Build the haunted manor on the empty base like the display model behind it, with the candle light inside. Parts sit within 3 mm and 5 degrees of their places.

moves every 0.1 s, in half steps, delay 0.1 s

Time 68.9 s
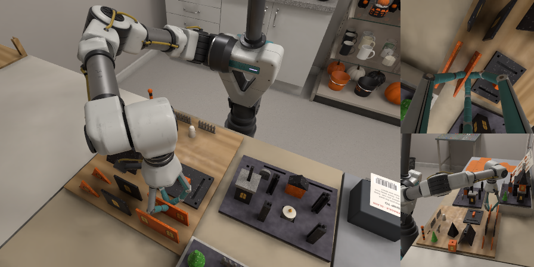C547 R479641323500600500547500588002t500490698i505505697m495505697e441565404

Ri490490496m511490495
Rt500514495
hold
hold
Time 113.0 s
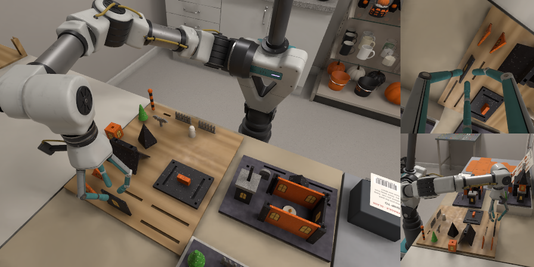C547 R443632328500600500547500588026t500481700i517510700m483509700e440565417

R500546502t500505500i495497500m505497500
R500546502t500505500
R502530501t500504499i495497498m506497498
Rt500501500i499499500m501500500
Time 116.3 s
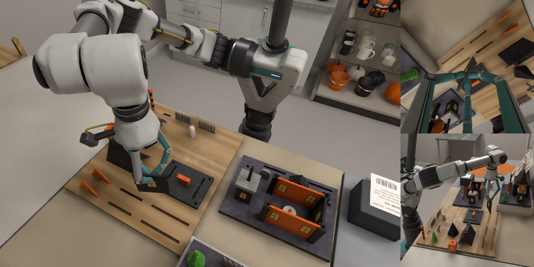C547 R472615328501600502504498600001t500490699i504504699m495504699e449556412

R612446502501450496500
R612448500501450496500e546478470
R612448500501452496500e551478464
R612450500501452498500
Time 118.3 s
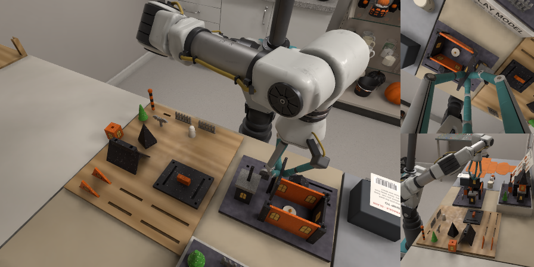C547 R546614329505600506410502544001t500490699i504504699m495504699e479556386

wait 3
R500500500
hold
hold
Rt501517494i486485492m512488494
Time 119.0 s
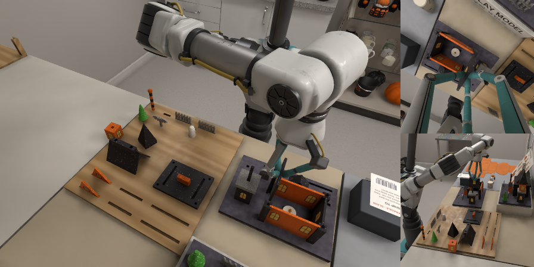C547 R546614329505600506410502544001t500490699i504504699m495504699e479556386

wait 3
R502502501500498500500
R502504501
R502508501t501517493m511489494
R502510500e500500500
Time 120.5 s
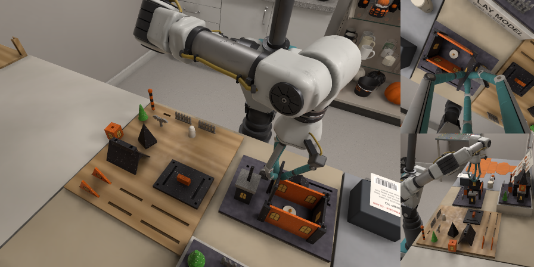C547 R546618330503600501410502544001t500490699i504503699m495504699e477555388

Rt501517493
Rt501517493
Rt501517494
Rt501517494
R502506501t501517494
R502522501t501517494
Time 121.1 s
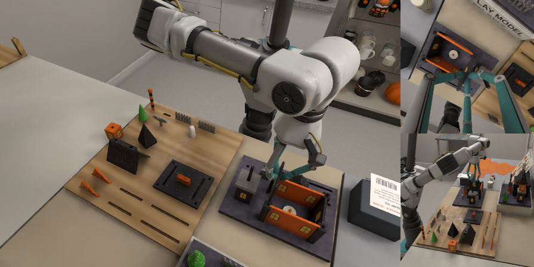C547 R546619330502600500410502543001t500490699i504503699m495503699e477554388

R502540501t501517494
R502554501t501517494i487485492
R504560501t501517494
R502562501t501517494m510489495
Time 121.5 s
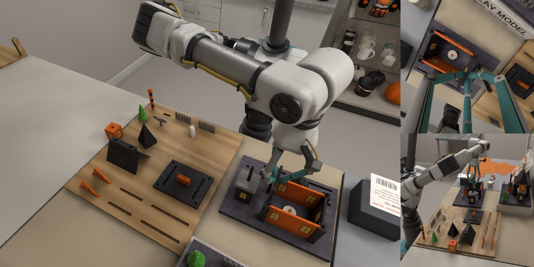C547 R546623330502600500410502543001t500490699i504503699m495503699e476557387

R502560501t501517493
R502554501t501517493
R502542501t501517494
Rt501517494
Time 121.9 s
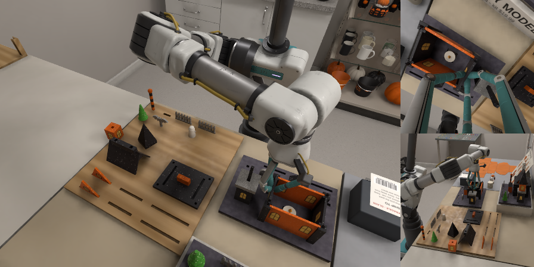C547 R546635330502600500410502543001t500490699i504503699m495503699e474561385

R502508501t501517494
Rt501517494
Rt501517494i487485492
Rt501517494
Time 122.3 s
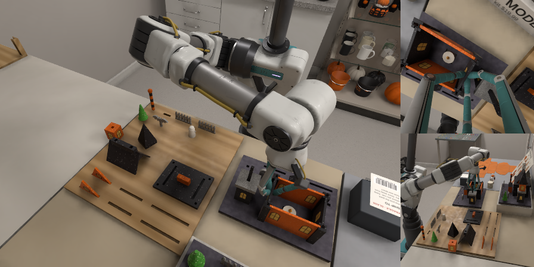C547 R546638330502600500410502543001t500490699i504503699m495503699e474563384

Rt501514495i489488494m508491496
Rt500505498i496495498m503497499
Rt500499500i501500500m499500500
Rt500499500i501501500m499501500
Rt500499500i502501500m498501500
Rt500498500m498501500
Rt500495500i506502500m494503500
Rt500495500i508503500m494503500
Rt500498500
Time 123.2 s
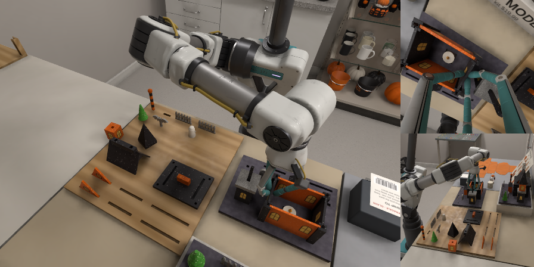C547 R546638330502600500410502543010t500485700i507505699m491506699e474563384

Rt500501500
Rm499500500
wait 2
R502488501
R502478501t500497500i503502500m497502500e505488505
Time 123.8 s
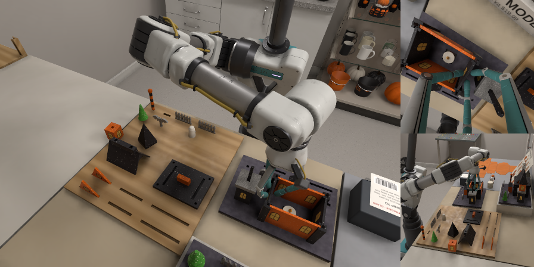C547 R546638330502600500410502543019t500484700i514508699m486508699e474563384

R504462501t500492500i508504500m492505500
R502452501t500492500i507504500
R500432502500498500500
R495416503500494500500
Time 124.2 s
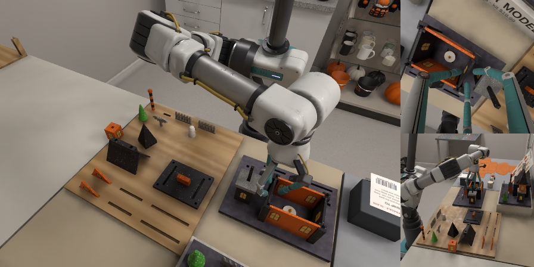C547 R546633330502600500410502543034t500477700i520511699m480512699e475560386

R481398507500484500500
R464394511500470502500
R435408519500450502500
R412434527499432502500e444498539
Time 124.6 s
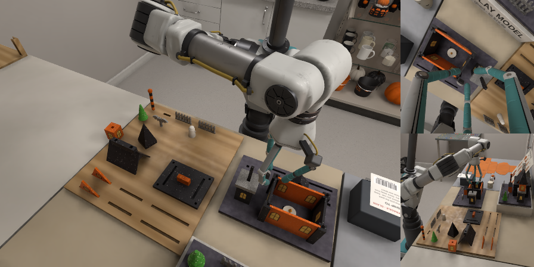C547 R543618331502600500407502536037t500475700i521512699m478513699e475555389

R392470532499418502500e419518546
R383500534499412502500e409532548
R383526534500410502500
R385542534500410502500
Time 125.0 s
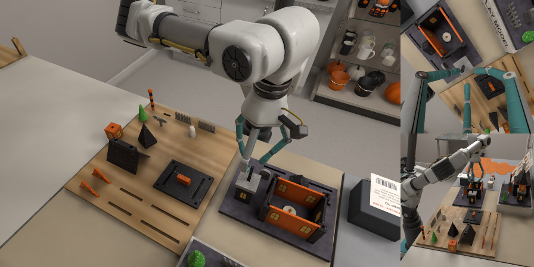C547 R526610335501600499400501495037t500475700i521512699m478513699e463556396

R389554533500412502500
R393560534500416502500
R397568533500420502500
R402576529501424504500e431562555
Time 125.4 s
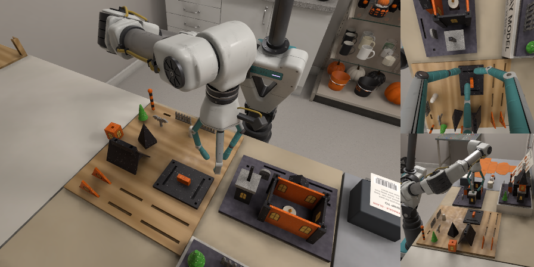C547 R507619340501600500415501447037t500475700i521512699m478513699e447567404

R414584526500432502500
R427590523500442502500
R451586517500458502500
R471574509500474502500
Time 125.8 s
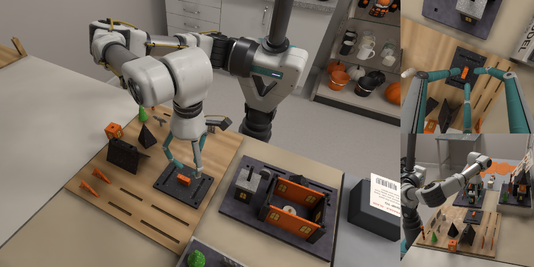C547 R491632345500600500443500418037t500475700i521512699m478513699e437577413

R491546504
hold
hold
R502498500
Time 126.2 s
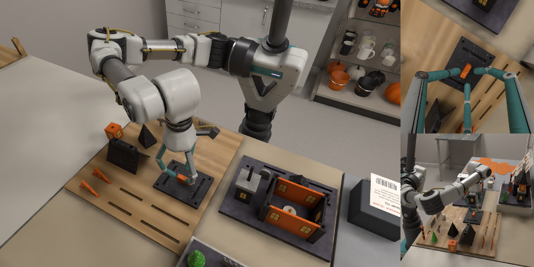C547 R487642346500600500453500412037t500475700i521512699m478513699e433583415

hold
hold
R502514501
R503530503t500503500i498499500m502499500
R503542503t500505500i496498500m504498500
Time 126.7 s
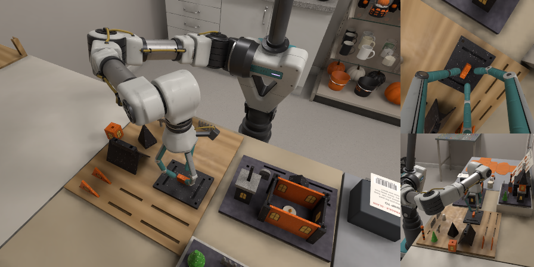C547 R487644346500600500453500412037t500475700i521512699m478513699e433583415

R503540503t500505500
R502528501t500503500i497498500m503498500
R502514501t500504499i495497499m504497499
Rt500501500i499499500m501499500
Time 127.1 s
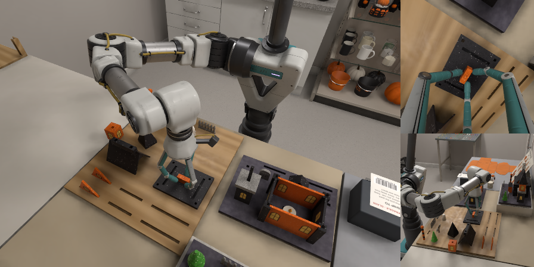C547 R487650346500600500453500412027t500481700i517510699m483510699e432586415

Rt500503499i497498499m503498499
Rt500508498i491495497m508495497
Rt500513495i484491494m516491494
Rt500514495i484490494m515491494
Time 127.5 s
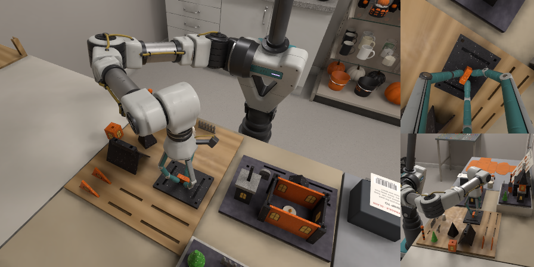C547 R487650346500600500453500412016t500484699i511508698m488508697e432587415

Rt500515495i490490496m511491496
Rt500516495i495489497m505490498
Rt500515495
Rt500514496i495488497m504489497
hold
Ri496488497m503488497
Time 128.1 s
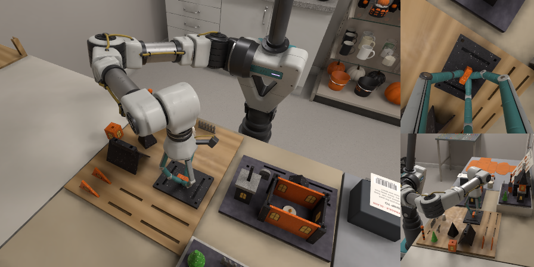C547 R487650346500600500453500412009t500485698i506506697m494506697e432587415

hold
R502492501i497488497m503489497
R502480501
R504460501t500516495i498488497m502489498
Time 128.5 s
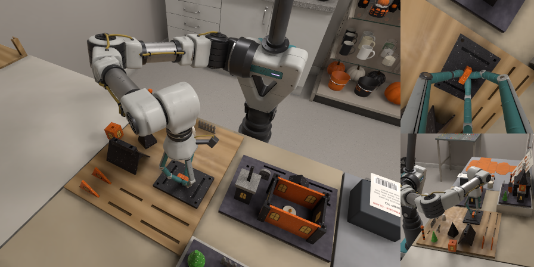C547 R487650346500600500453500412009t500484699i506505697m493505697e432587415

R506440500e506472500
R510414498i499488497m501489498e514458497
R515390496e520450491
R529372491t500517494i500488497m500489497e530442482
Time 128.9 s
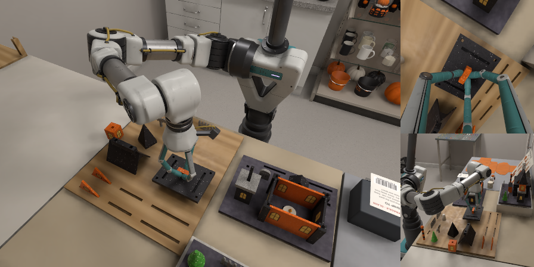C547 R487642346500600500453500412009t500483699i506505697m493505697e433583415

R545366489502500500500e543434468
R562372482e556418469
R578382474502498500500t500516495i490493496m510493496e569414462
R597398469e580412459
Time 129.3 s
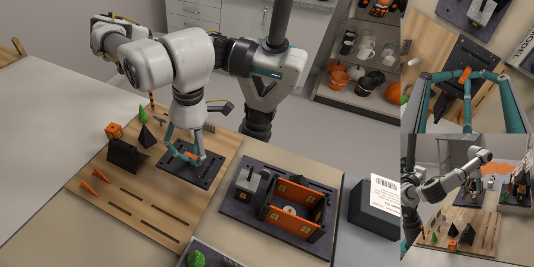C547 R494619344500600501453501412009t500483699i506505697m493505696e440571411

R610416463e589422452
R622436459502498500500i491491495e593438445
R629452457
R633468456i492490495m508490495
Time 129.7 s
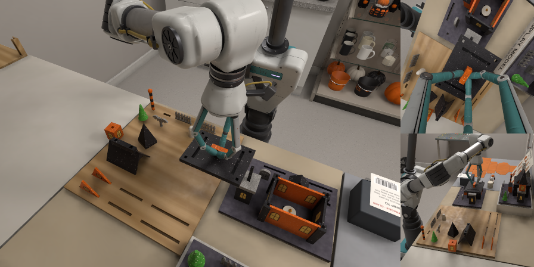C547 R512605338500600502454502411008t500485699i505506697m495506696e455557403

R637480455
R637492455500498498500
R637502455501498498500e604498438
R636520457
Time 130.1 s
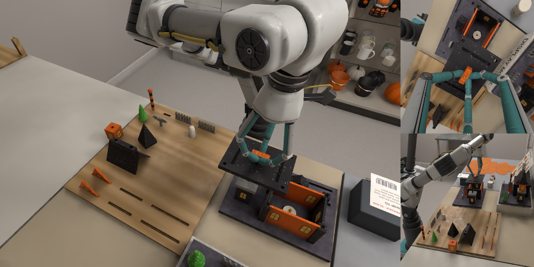C547 R535602330501600503455503411008t500484699i505506696m495506696e473553392

R629538457
R614562462500498498500
R590586471i493489495m507490496
R561594480
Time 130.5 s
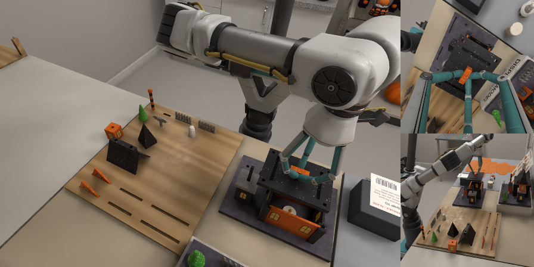C547 R553608324501600504455504411008t500484699i505506696m495506696e490555382

R533586492
R514562498i491492496m508492496
hold
hold
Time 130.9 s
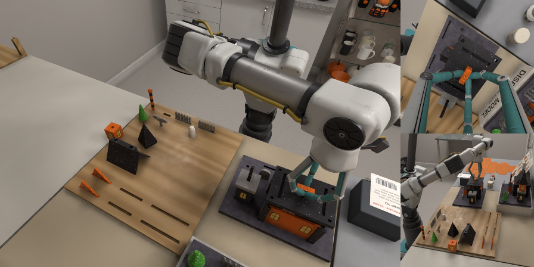C547 R561623321502600503456504410008t500485699i505506696m495506696e493562377

R502500501
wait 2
R502500501
R500504502504500499500
R500510500506498500500
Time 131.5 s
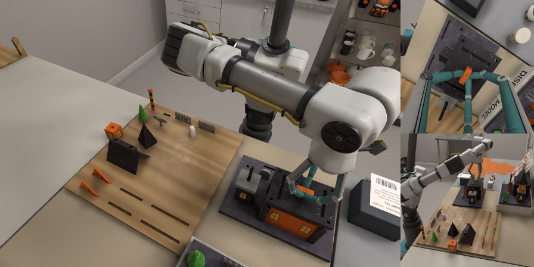C547 R561624321502600503456504410008t500485699i505506697m495506696e492562377

R500512500
R500512500
R500512500e500504498
R500512502
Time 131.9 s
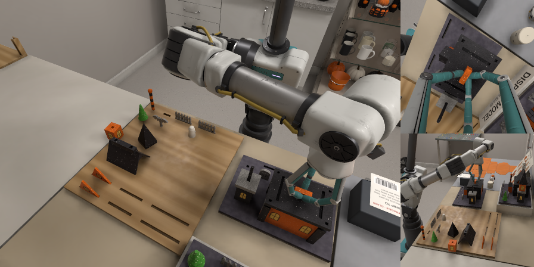C547 R561626321502600506457506410008t500485699i505506697m495506696e493564376

R502512501
R502508501
hold
hold
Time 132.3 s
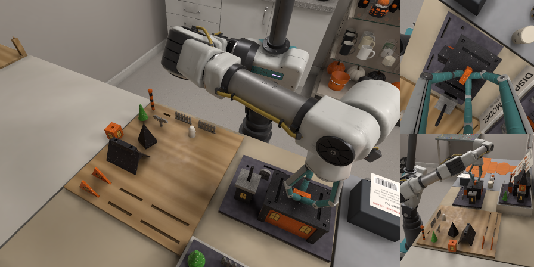C547 R561629321502600506456506410008t500485699i505506696m495506696e492564376

Rt500512496i493492496m506493497
Rt500504499i497497499m502497499
Rt500499500i501500500m499500500
Rt500499500i501501500m499501500
Rt500499500i502501500m498501500
Rt500498500i502501500m498501500
Rt500496500i506502501m494502501
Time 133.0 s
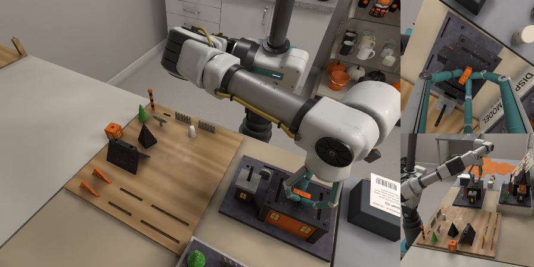C547 R560629321502600506456506410012t500482699i506508697m494507696e492564376

Rt500496500i508503502m492502502
Rt500498500i509502502m492502502
Rm494502502
Ri504500501
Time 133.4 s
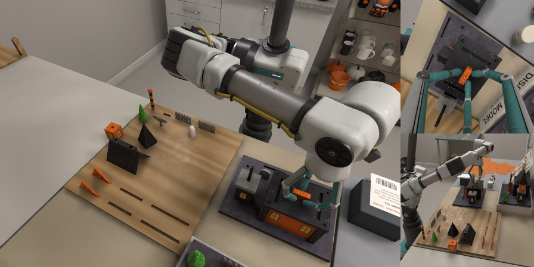C547 R561629321502600506456506410025t500478699i514510698m486510698e492564376

hold
Rm499500500
Rm499500500
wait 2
R502490501
R502480501
R502466501
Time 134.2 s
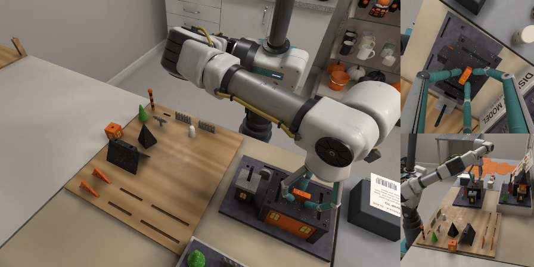C547 R560629321502600506456506410030t500478699i518510699m482511699e492564376

R502456501t500502500i499500500m501499500
R493436504t500503499i496498499m504497499
R479422507t500508498i490494497m510494497
R446418514t500501500i498499500m502499500
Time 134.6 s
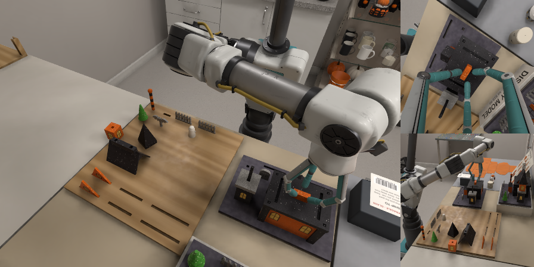C547 R560622321502600506457506410027t500480699i517510699m483510699e494562377

R417426521498502500500t500505499i494497498m505497498
R389448526t500497502i506503502m494503502e415478549
R376468530t500497501
R370488533m495503502
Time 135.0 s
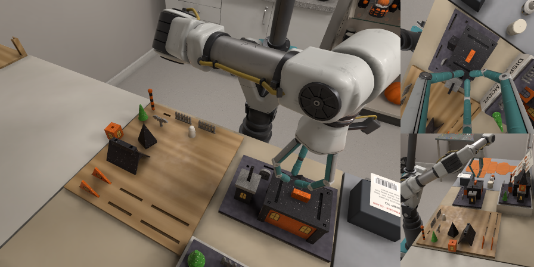C547 R551611323502600505456506410015t500485698i511506697m489507697e486557382

R370502533499500502500
R368512532499502502500
R370516531e403522558
R372520531e412520560
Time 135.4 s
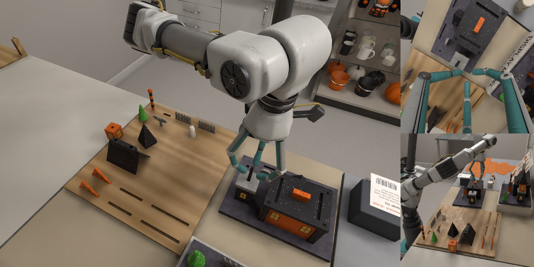C547 R526609329502600504456504410026t500480699i517509699m483510699e468557392

R372524531
R374526532499500502500
R372528531
R372528531
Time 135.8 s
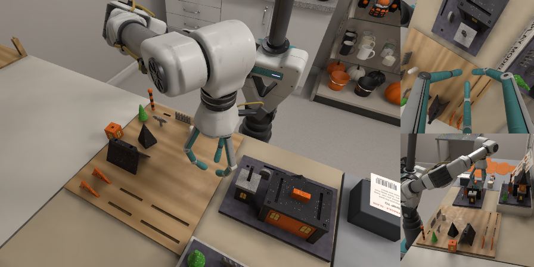C547 R504614333501600504455504411026t500480699i517509699m483510699e453561402

R372530531499502502500e434532566
R374530530
R374528532
R374528532
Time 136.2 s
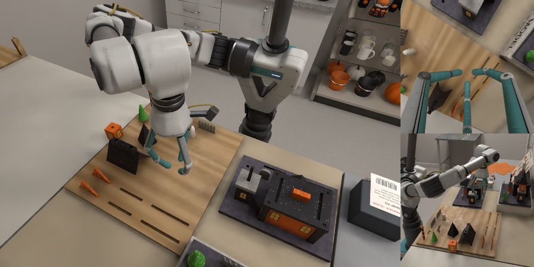C547 R482619338501600502454503411026t500480699i517509699m483510699e441566413

R372530531498502500500
R372530531e459534564
R372528531e464530561
R374530530499500502500e467530556
